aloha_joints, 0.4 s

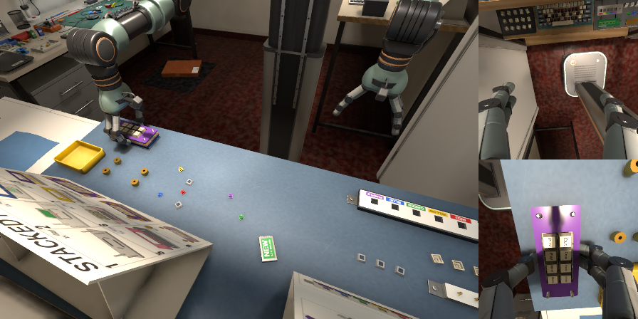R joints -4 18 95 18 -90 2, 400 -337 26, 2 0 -100, 100 -1 2, 53, tips 0 -35 145, 12 35 147, -12 35 147. L joints -46 12 132 9 -85 90, 173 263 62, -1 -1 -100, -13 -99 1, 126, tips 0 75 145, 12 -74 147, -12 -74 147. Torso joints 902. Base. Camera 757 152 471, -61 -27 -75, -37 93 -3
[-0.806, 0.206, 2.302, 0.151, -1.492, 1.576, 1.00, 0.000, 0.075, 0.145, 0.012, -0.074, 0.147, -0.012, -0.074, 0.147, -0.066, 0.313, 1.652, 0.313, -1.564, 0.031, 0.42, 0.000, -0.035, 0.145, 0.012, 0.035, 0.147, -0.012, 0.035, 0.147, 0.902, 0.000, 0.000, 0.000]

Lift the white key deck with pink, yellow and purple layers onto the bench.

[-0.806, 0.206, 2.302, 0.150, -1.492, 1.576, 1.00, 0.000, 0.075, 0.145, 0.012, -0.074, 0.147, -0.012, -0.074, 0.147, -0.068, 0.322, 1.682, 0.322, -1.591, 0.041, 0.30, 0.000, -0.022, 0.143, 0.012, 0.023, 0.145, -0.012, 0.023, 0.145, 0.902, 0.000, 0.000, 0.000]
